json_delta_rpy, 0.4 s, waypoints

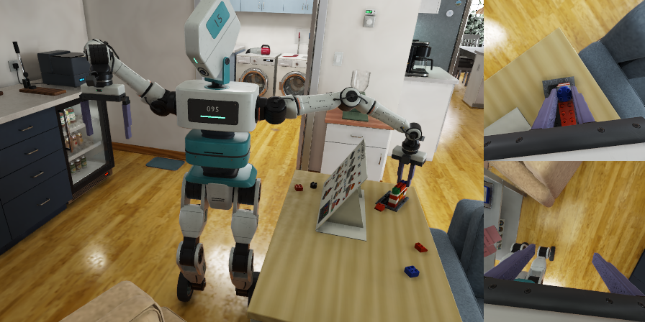R 407 -303 394, 0 0 -100, 0 -100 0, 128. L -48 842 90, -15 10 -98, 55 83 0, 30. Base. Camera 1455 296 812, -90 -12 -41, -15 99 3

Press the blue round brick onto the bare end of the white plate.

{"right": {"position": {"x": 0.0, "y": -0.1, "z": -0.3}}, "left": {"position": {"x": -0.1, "y": 0.0, "z": 0.2}, "rotation": {"roll": -0.1, "pitch": -0.1, "yaw": 0.0}, "grip": 0.36}, "base": {"forward": -0.1, "left": 0.0, "turn_left": 0.0}}
